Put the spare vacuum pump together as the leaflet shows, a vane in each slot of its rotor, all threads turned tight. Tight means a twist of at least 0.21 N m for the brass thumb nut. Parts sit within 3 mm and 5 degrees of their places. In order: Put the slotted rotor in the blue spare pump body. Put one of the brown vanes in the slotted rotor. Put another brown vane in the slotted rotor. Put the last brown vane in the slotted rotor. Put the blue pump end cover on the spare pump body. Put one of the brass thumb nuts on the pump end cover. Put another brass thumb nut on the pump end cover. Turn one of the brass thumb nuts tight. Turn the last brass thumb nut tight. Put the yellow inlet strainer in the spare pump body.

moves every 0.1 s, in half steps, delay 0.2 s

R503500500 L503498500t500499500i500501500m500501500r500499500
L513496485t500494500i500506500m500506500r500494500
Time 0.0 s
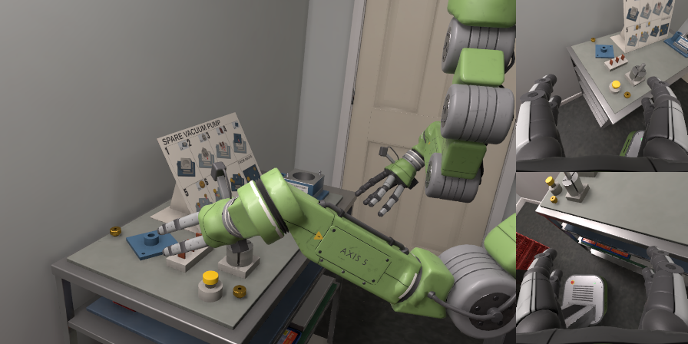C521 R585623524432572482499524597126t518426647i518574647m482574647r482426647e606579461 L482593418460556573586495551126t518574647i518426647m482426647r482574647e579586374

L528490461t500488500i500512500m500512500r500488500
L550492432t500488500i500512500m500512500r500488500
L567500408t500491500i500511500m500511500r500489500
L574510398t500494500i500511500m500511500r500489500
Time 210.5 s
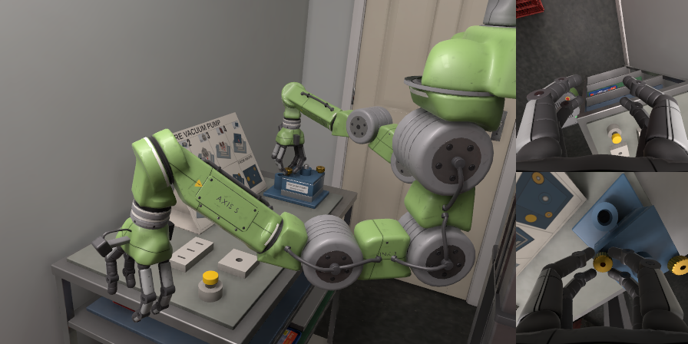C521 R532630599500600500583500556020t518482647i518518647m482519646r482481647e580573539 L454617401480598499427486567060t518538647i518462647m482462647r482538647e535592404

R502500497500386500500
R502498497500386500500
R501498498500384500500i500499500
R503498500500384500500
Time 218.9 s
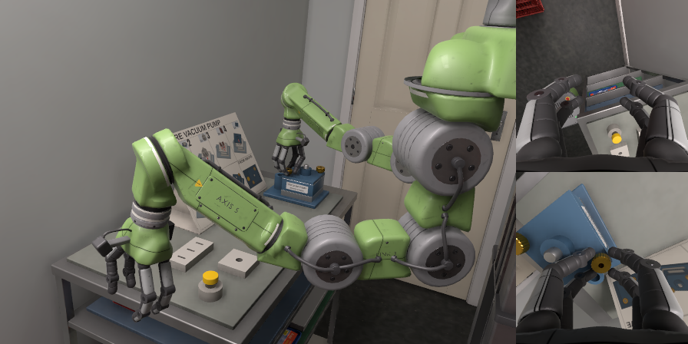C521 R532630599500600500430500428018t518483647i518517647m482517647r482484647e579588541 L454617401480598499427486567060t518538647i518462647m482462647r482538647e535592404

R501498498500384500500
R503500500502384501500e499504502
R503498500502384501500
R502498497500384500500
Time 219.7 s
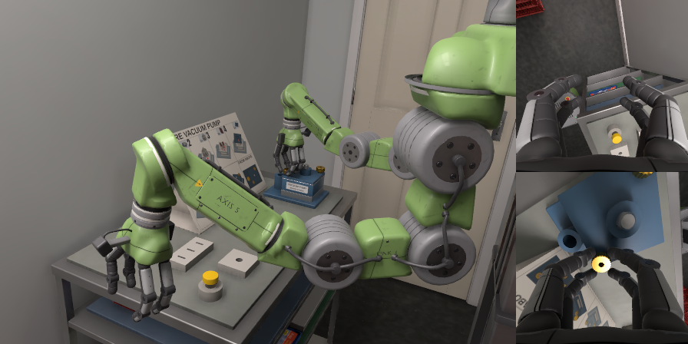C521 R532630599500600500578500438013t518486647i518515647m482515647r482486647e578592542 L454617401480598499427486567060t518538647i518462647m482462647r482538647e535592404

Rt500500499i500499500m500495500r500505500
Rm500494500r500505500
Rm500494500r500501500
Ri500498499m500496499r500502499
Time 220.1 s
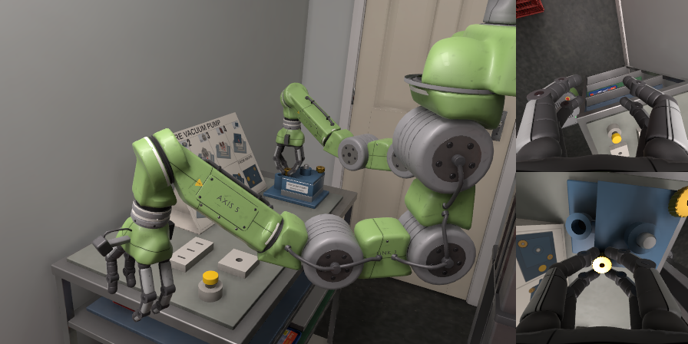C521 R532630599500600500593500464008t519488646i518512647m482510647r482490647e578593542 L454617401480598499427486567060t518538647i518462647m482462647r482538647e535592404

Rt500505498i500492497m500493496r500508496
Rt500509496i500486494m500487493r500514493
R501498498t500512495i500482492m500484491r500518491
R501498498500506500500
R501496498500546500500i500484493m500486493r500515493
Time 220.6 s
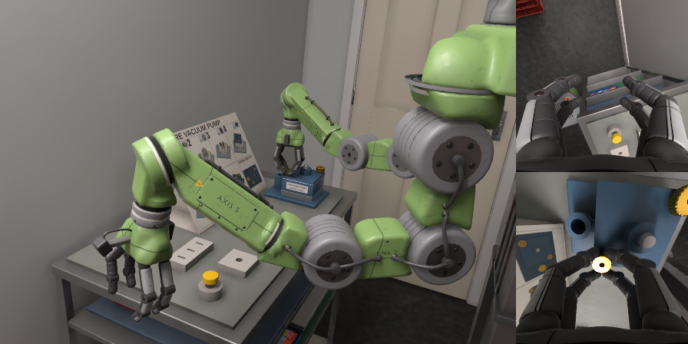C521 R532631599500600500593500464004t519490645i518510646m482506646r482492646e578593542 L454617401480598499427486567060t518538647i518462647m482462647r482538647e535592404

R501496498500592500500
R501496498502616501500
R501496498502620501500
R501496498500620500500
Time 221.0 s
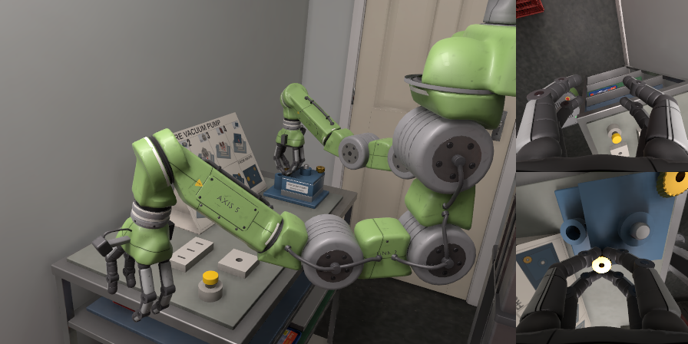C521 R532631599500600500569500428001t520492645i518509646m482506645r482493645e579591541 L454617401480598499427486567060t518538647i518462647m482462647r482538647e535592404

R501496498500620500500
R501496498500620500500
R501496498500620500500
R504496498500620500500
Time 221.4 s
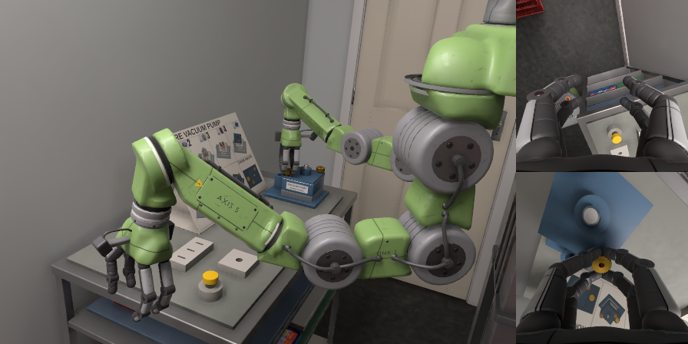C521 R532631599500600500490500401001t520492645i518509646m482506645r482493645e579586540 L454617401480598499427486567060t518538647i518462647m482462647r482538647e535592404

R504496498500620500500
R502496497500620500500
R502496497500620500500
R502496497500620500500
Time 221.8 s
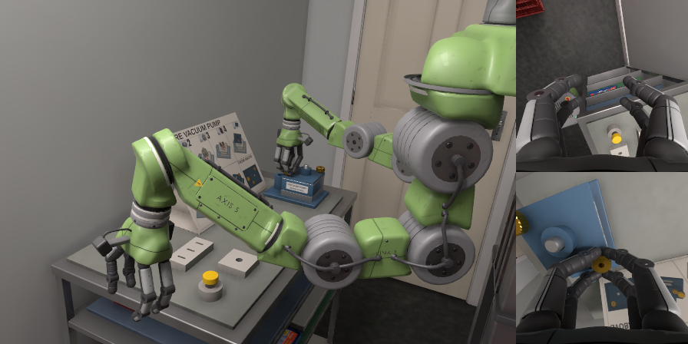C521 R532631599500600500412500453000t520492645i518508646m482506645r482493646e580581539 L454617401480598499427486567060t518538647i518462647m482462647r482538647e535592404

R504496495500616500500e500486500
R504496495500600500500
R501496496499582502500e499502502
R502496494500572500500
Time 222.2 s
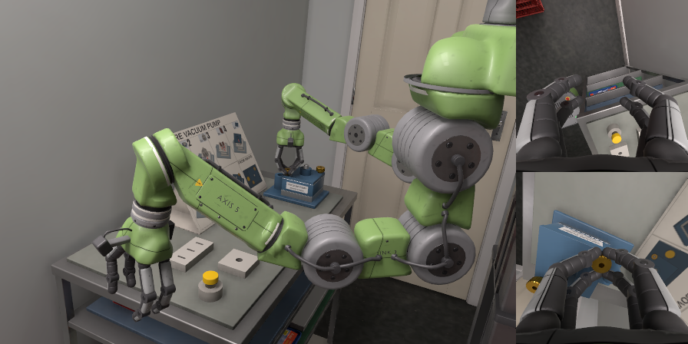C521 R532631600500600500403500524000t520492645i518509646m482506645r482493645e580578539 L454617401480598499427486567060t518538647i518462647m482462647r482538647e535592404

R502496494500570500500
R501496496500570500500
R501496496500570500500
R501496496500570500500
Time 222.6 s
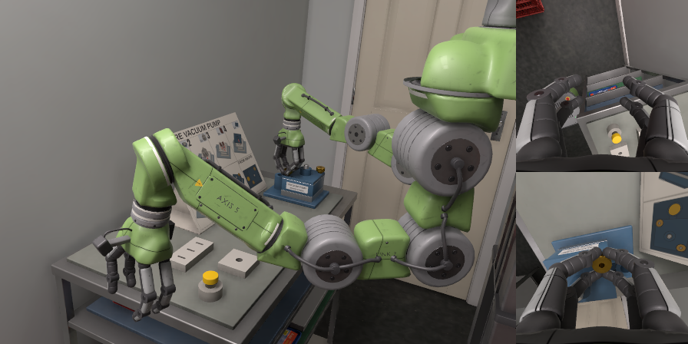C521 R533631600500600500429500570000t520492645i518509646m482506645r482493645e581576539 L454617401480598499427486567060t518538647i518462647m482462647r482538647e535593404

R501496496500570500500
R501496496500570500500
R501496496502570501500
R501496496502572501500
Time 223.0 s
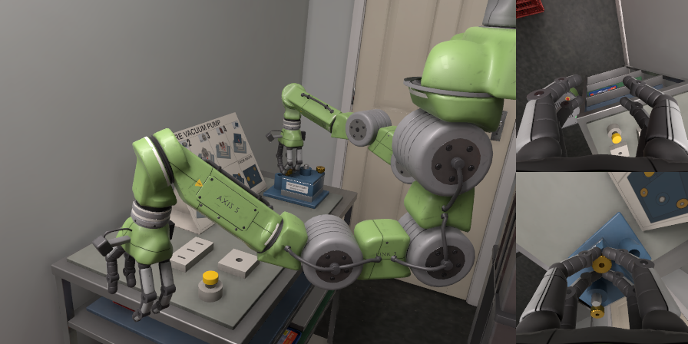C521 R533631599500600500478500598000t520492645i518508646m482506646r482494645e581573539 L454617401480598499427486567060t518538647i518462647m482462647r482538647e535593404

R501496496500572500500
R500496497499570502500
R501496496499568502500
R499494494500552500500
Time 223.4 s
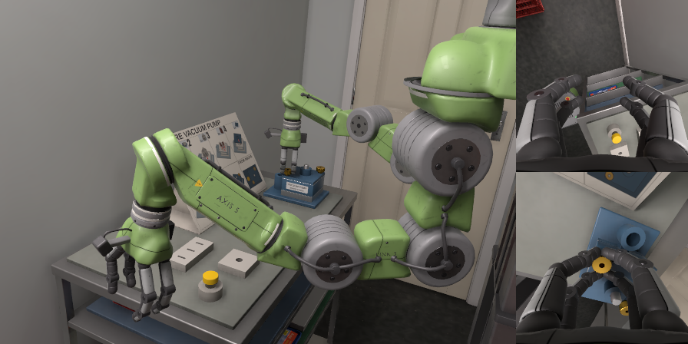C521 R533631600500600500529500596000t520493645i518506645m482507646r482495645e581571539 L454617401480598499427486567060t518538647i518462647m482462647r482538647e535593404

R499494494500536500500
R502496497500498500500
hold
hold
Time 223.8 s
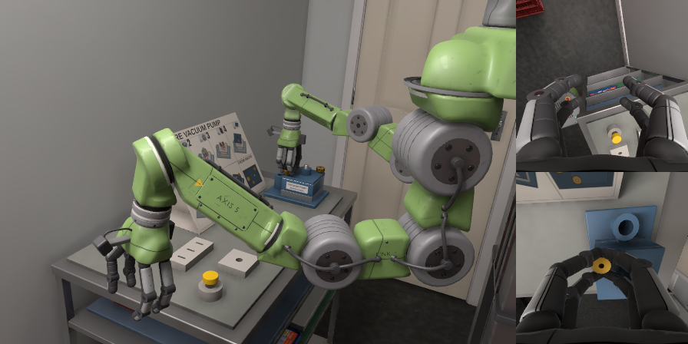C521 R533631599500600500552500585000t520494644i518505645m482507646r482496645e581571539 L454617401480598499427486567060t518538647i518462647m482462647r482538647e535593404

R501498496
hold
hold
R501496496500518500500
R502498497500540500500
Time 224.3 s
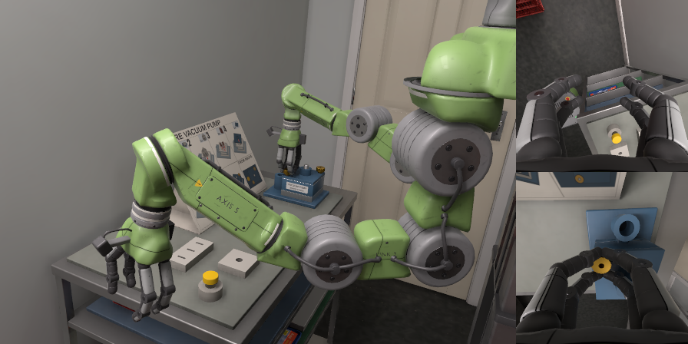C521 R533631600500600500547500588000t520494644i518505645m482507646r482495645e581571539 L454617401480598499427486567060t518538647i518462647m482462647r482538647e535593404

R502496497500554500500
R504496495502558501500
R504496495502544501500
Re496528505
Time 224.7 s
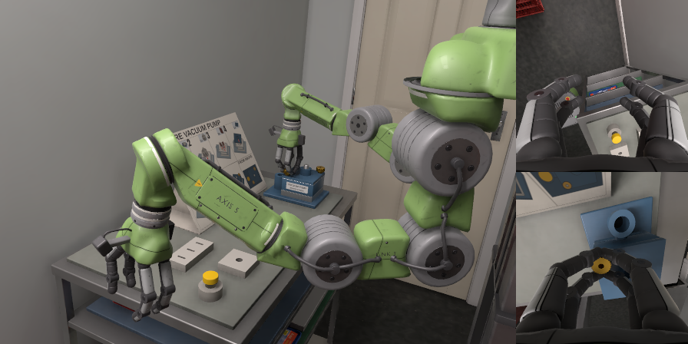C521 R533631600501600500569500572000t520494644i518504645m482507646r482496645e581571539 L454617401480598499427486567060t518538647i518462647m482462647r482538647e535593404

Re495528506
R502496497500504500500
hold
Rm500484493r500513494
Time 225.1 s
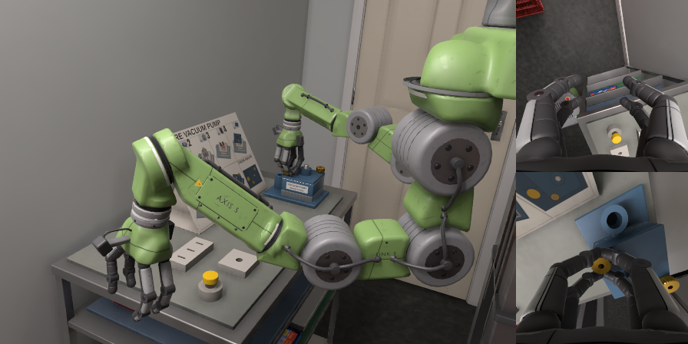C521 R533631599500600500577500563000t520494644i518504645m482507646r482496645e581572539 L454617401480598499427486567060t518538647i518462647m482462647r482538647e535593404

Rt499504498i500493495m500487494r500509495
Rt499497500i500502499m500497498r500499499
Rt499491502i500510501m500507500r500490501
Rt499490502i500513502m500509501r500487502
Rt499490503i500515503r500485503
Rt499493502i500518504r500482504
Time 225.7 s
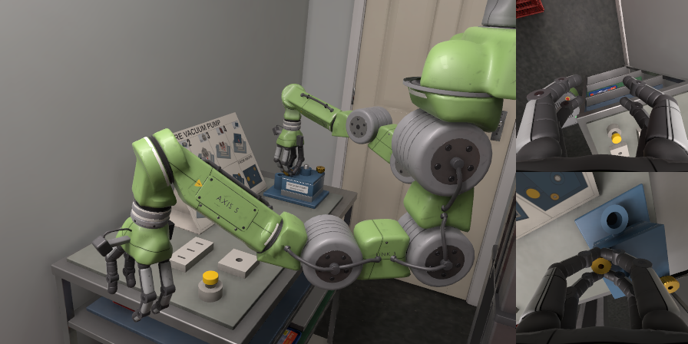C521 R533632599500600500578500563001t519487645i518504643m482512646r482496643e581572539 L454617401480598499427486567060t518538647i518462647m482462647r482538647e535593404

Rt499498501i500520505r500480505
Rt500501500i500516503r500483504
Ri500501501r500498501
Ri500495499r500505499
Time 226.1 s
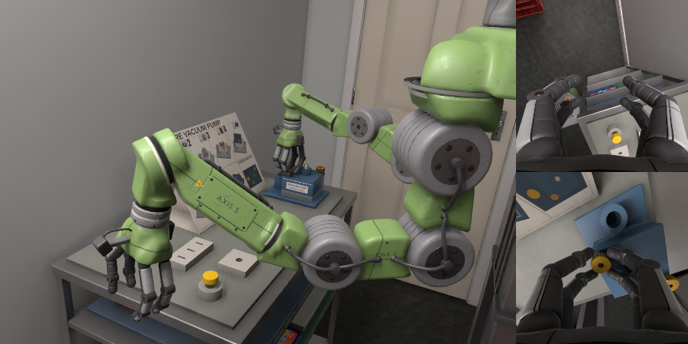C521 R533630599500600500578500562023t518482647i518521647m482516647r482480647e581572539 L454617401480598499427486567060t518538647i518462647m482462647r482538647e535593404

Ri500493499r500507499
hold
hold
R502498497
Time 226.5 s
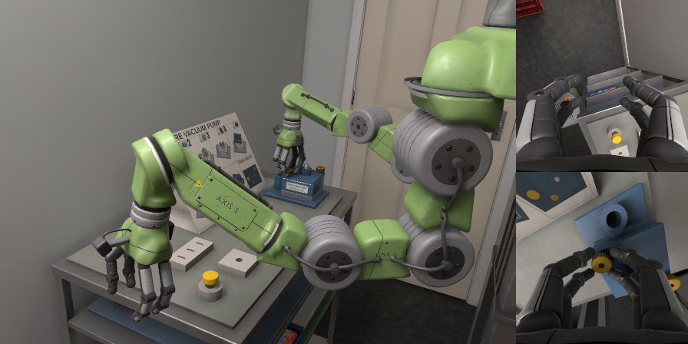C521 R533631599500600500579500562019t519483647i518518647m482516647r482482647e581572539 L454617401480598499427486567060t518538647i518462647m482462647r482538647e535593404

R502498497i500499500
hold
hold
R502486497
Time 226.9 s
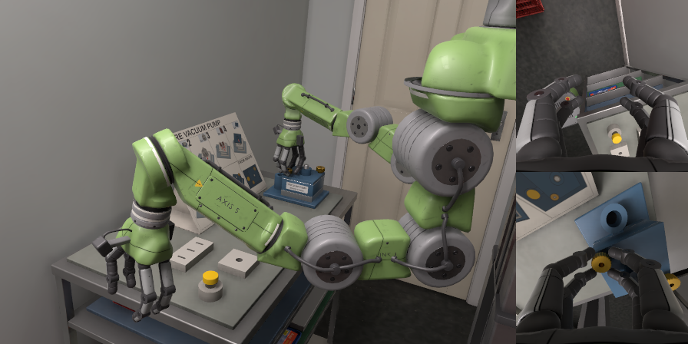C521 R533631599500600500579500562017t519483647i518517647m482516647r482483647e581572539 L454617401480598499427486567060t518538647i518462647m482462647r482538647e535593404

R502472497
R501462498
R501460496t500498500i500502500m500503500r500498500
R494464478500492500500t500492500i500508500m500508500r500492500
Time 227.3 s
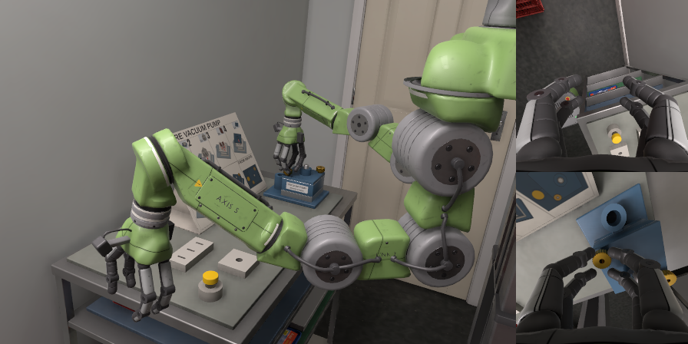C521 R533626599500600500579500562017t519483647i518517647m482516647r482483647e581570538 L454617401480598499427486567060t518538647i518462647m482462647r482538647e535593404

R485470452500484500500t500491500i500509500m500509500r500491500
R473478418500474500500
R463486391500468500500i500504500
R457492377498464499500
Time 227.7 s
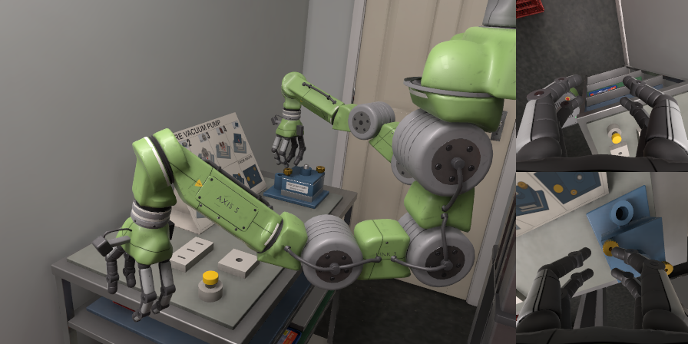C521 R530620590500600501572500570033t519475647i518524647m482524647r482476647e581568533 L454617401480598499427486567060t518538647i518462647m482462647r482538647e535593404

R454496373498462499500
R454502373498462499500
R454504373497462500500
R456506374497462500500
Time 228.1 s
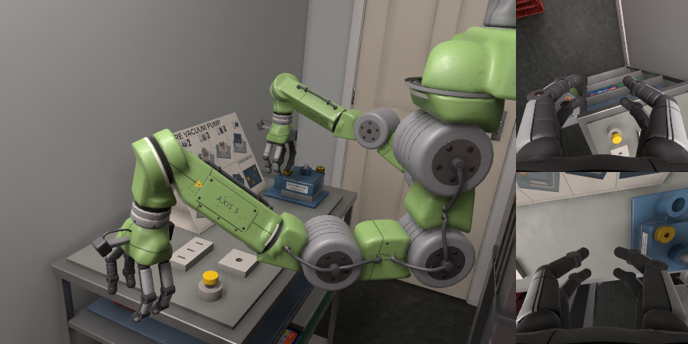C521 R520619564500600501551499586036t519474647i518526647m482526647r482474647e581572519 L454617401480598499427486567060t518538647i518462647m482462647r482538647e535593404

R456506374497462500500
R456508371498462499500
R454508373498462499500
R456508374497462500500
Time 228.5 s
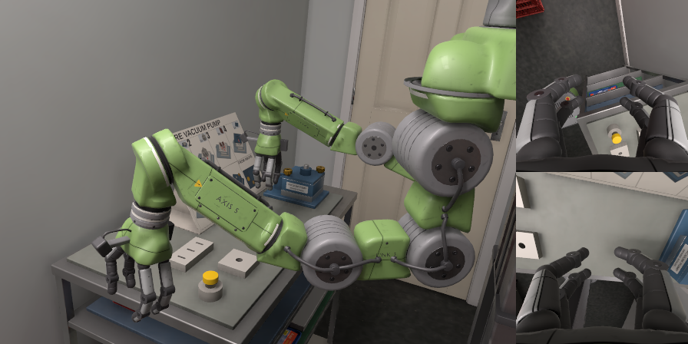C521 R510620538500600501525499597036t519474647i518526647m482526647r482474647e580577509 L454617401480598499427486567060t518538647i518462647m482462647r482538647e535593404

R456510374497462500500
R455510375497462500500
R455510375499462502500
R455510375499462502500
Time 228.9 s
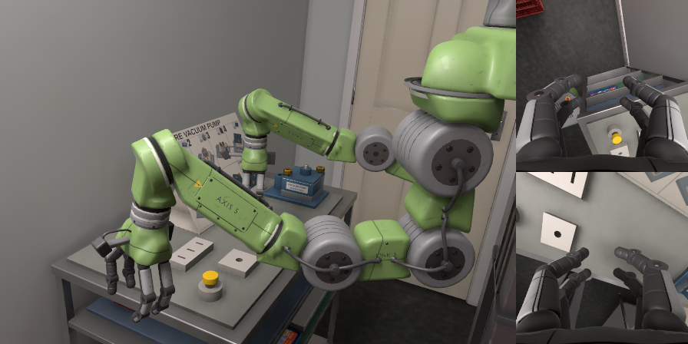C521 R500623511501600501498499600036t519474647i518526647m482526647r482474647e575577500 L454617401480598499427486567060t518538647i518462647m482462647r482538647e535593404

R458512375499462502500
R458514375497462500500
R457516377499462502500
R457520382499464502500
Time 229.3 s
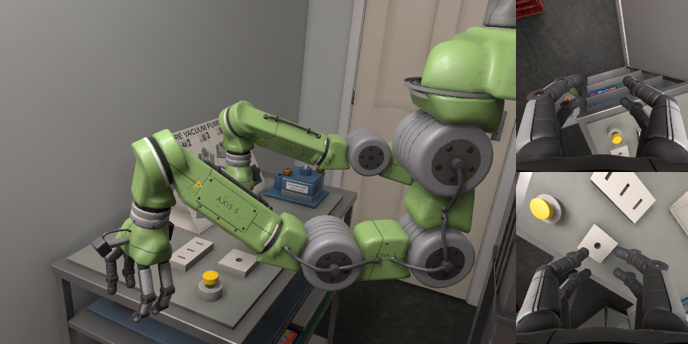C521 R491625485501600501471500596036t519474647i518526647m482526647r482474647e566577490 L454617401480598499427486567060t518538647i518462647m482462647r482538647e535593404

R460522392498466503500
R470526416498472503500
R480530443498480503500
R491530471499488502500
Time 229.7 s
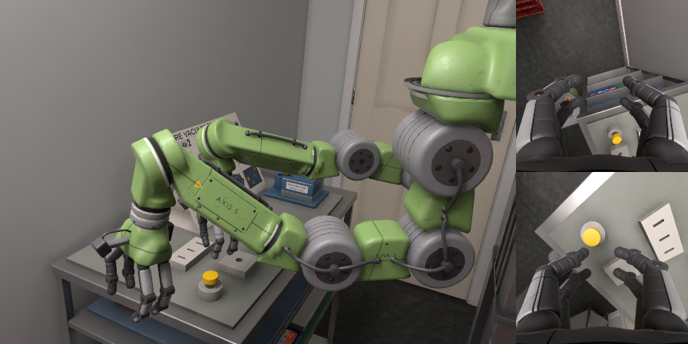C521 R482630462501600501448500586036t519474647i518526647m482526647r482474647e557576480 L454617401480598499427486567060t518538647i518462647m482462647r482538647e535593404

R498526493
R503516502
hold
hold
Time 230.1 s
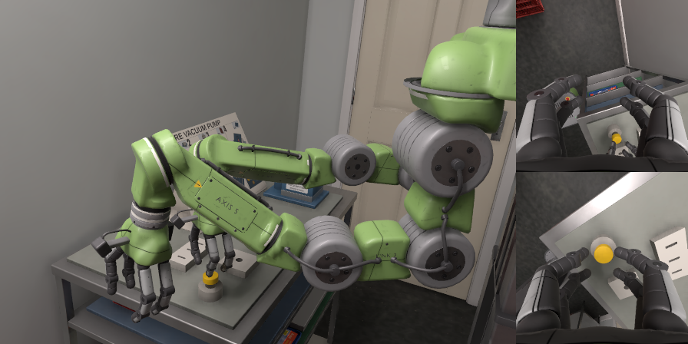C521 R481636458500600500444500583036t519474647i518526647m482526647r482474647e555578478 L454617401480598499427486567060t518538647i518462647m482462647r482538647e535593404

hold
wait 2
R502498504
R504498505
hold
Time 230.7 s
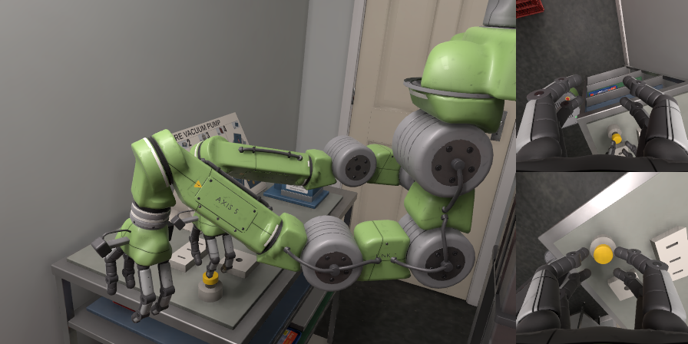C521 R481636458500600500444500583036t519474647i518526647m482526647r482474647e556578478 L454617401480598499427486567060t518538647i518462647m482462647r482538647e535593404

hold
hold
R502510501
R502522504499502502500
R502528504
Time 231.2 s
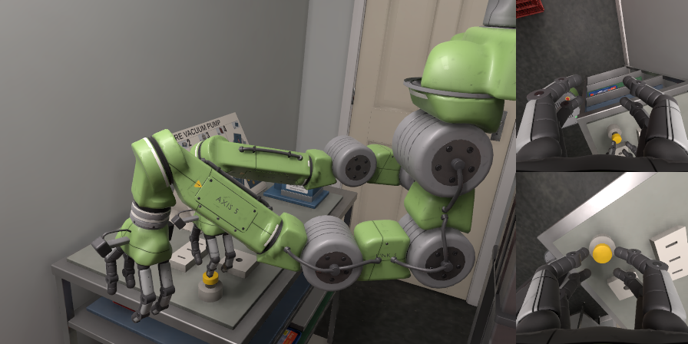C521 R481637459500600500444500583036t519474647i518526647m482526647r482474647e556578478 L454617401480598499427486567060t518538647i518462647m482462647r482538647e535593404

R503526502t500504500i500497500m500497500r500503500
R504522501t500506500i500495500m500495500r500506500
R504518501i500495500m500495500
R503512500t500506500i500495500m500495500r500506500
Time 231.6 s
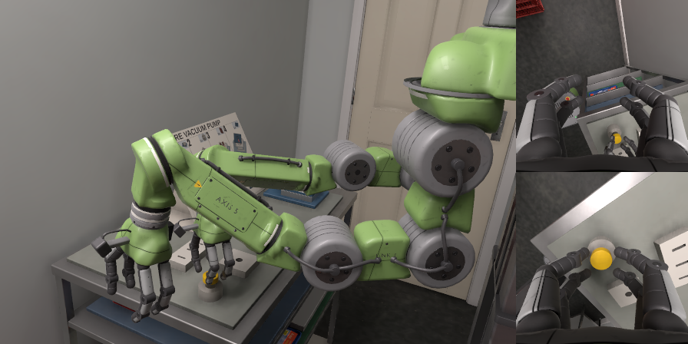C521 R481642459500600500445500583031t519477647i518524647m482524647r482476647e556581479 L454617401480598499427486567060t518538647i518462647m482462647r482538647e535593404

Rt500506500i500495500m500495500r500506500
Rt500506500i500495500m500495500r500506500
Rt500506500i500495500m500495500r500506500
Rt500501500i500495500m500495500r500506500
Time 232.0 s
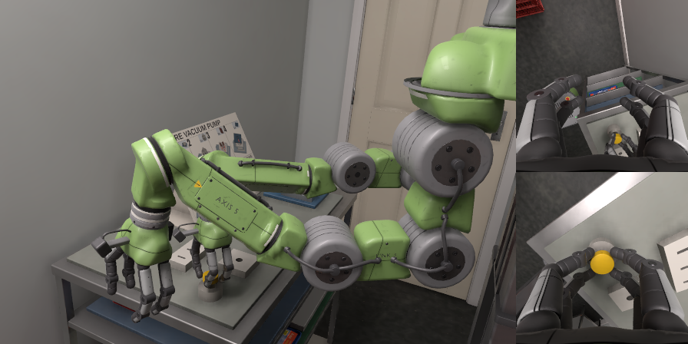C521 R481644459500600500445500583018t519484647i518518647m482518647r482483647e556582479 L454617401480598499427486567060t518538647i518462647m482462647r482538647e535593404

R503498502t500502499i500498499m500498499r500502499
Rt500505497i500493497m500493497r500506497
Ri500494497m500494497
Rt500505498i500495498m500495498r500505498
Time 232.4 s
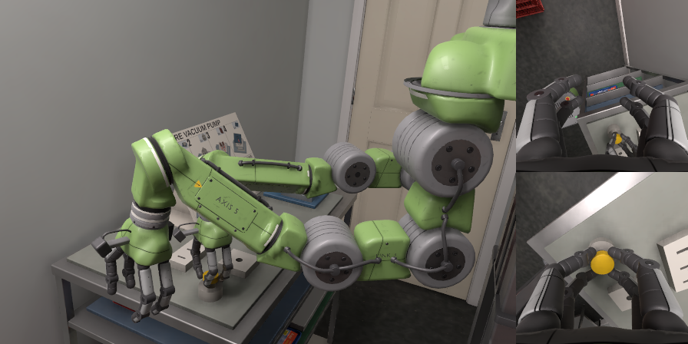C521 R481644459500600500445500583015t519485647i518516647m482516647r482485647e556582479 L454617401480598499427486567060t518538647i518462647m482462647r482538647e535593404

hold
R503496500
R504484501
R503472502
R503466502
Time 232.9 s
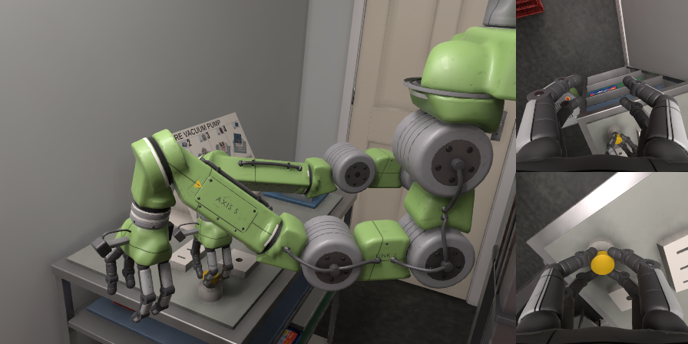C521 R481644459500600500445500583014t519486646i518516646m482516646r482486646e556582479 L454617401480598499427486567060t518538647i518462647m482462647r482538647e535593404

R504464505
R509462521500504500500
R516464546500510500500
R527468582500518500500
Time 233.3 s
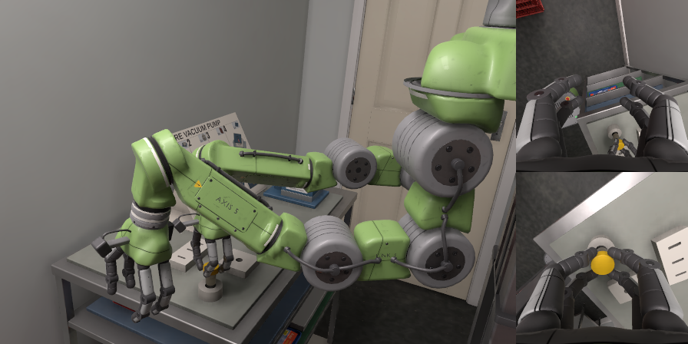C521 R481637460499600500445500583014t519486646i518516646m482516646r482486646e557578480 L454617401480598499427486567060t518538647i518462647m482462647r482538647e535593404

R537470609500522497500
R541474624500524497500i500494498m500494498r500505498
R541478627501524498500r500506498
R541482627501524498500
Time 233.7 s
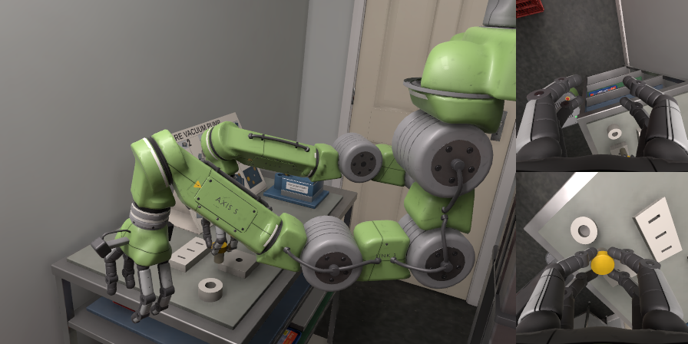C521 R486630478500600499456500590014t519486646i518516646m482516646r482486646e564577489 L454617401480598499427486567060t518538647i518462647m482462647r482538647e535592404

R541484627501526498500
R541486627500526500500
R542486630500524500500
R542486630501524498500
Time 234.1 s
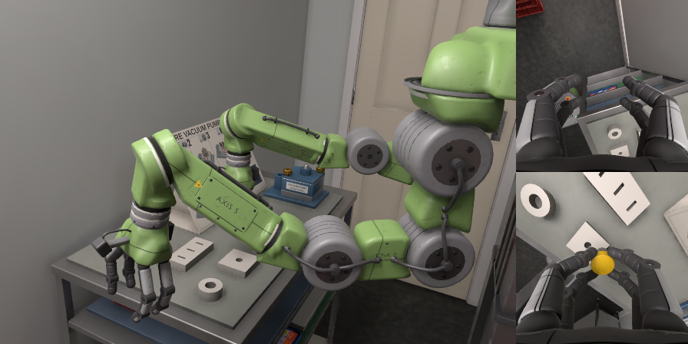C521 R494627504500600499473501596013t519486646i518516646m482516646r482486646e572577499 L454617401480598499427486567060t518538647i518462647m482462647r482538647e535593404

R541488627501524498500r500505498
R541488627503524500500
R541488627503524500500r500506498
R541488627503524500500
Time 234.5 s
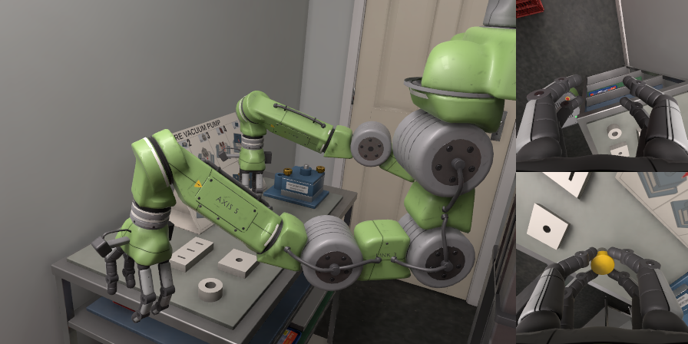C521 R504624534500600499493501600013t519486646i518516646m482516646r482486646e576575509 L454617401480598499427486567060t518538647i518462647m482462647r482538647e535593404

R541490627500526500500
R541492627500526500500
R541492627502524501500
R540494626503524500500
